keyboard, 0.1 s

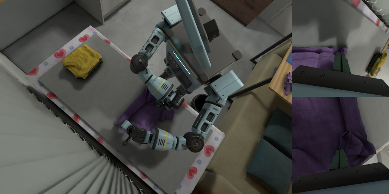R 248 1035 288, -31 92 25, -59 -39 71, 1. L 6 1041 126, -46 81 36, -63 -58 52, 2. Base. Camera 1086, 15 95 29, 99 -16 0

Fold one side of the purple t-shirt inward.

R> d1 s3 k1 x1 L> x2
